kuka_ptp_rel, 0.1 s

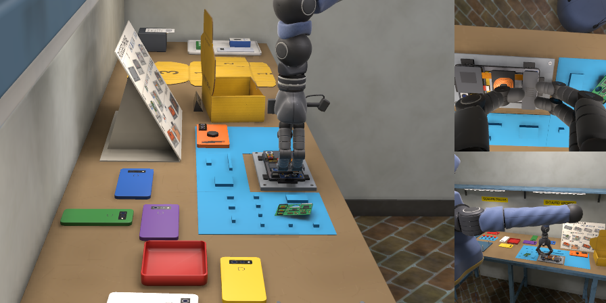R joints 93 50 -114 104 -68 -3 38, 721 -344 39, 0 1 -100, -26 96 1, 16, tips 0 -21 158, 15 18 160, -15 18 160. Torso joints 746. Base. Camera 514 1229 622, 20 -92 -33, -97 -22 3

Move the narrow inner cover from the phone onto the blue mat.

PTP_REL {A1 0.11, A2 0.65, A3 0.01, A4 -0.52, A5 -0.08, A6 0.26, A7 -1.12}
GRIP(1.5)
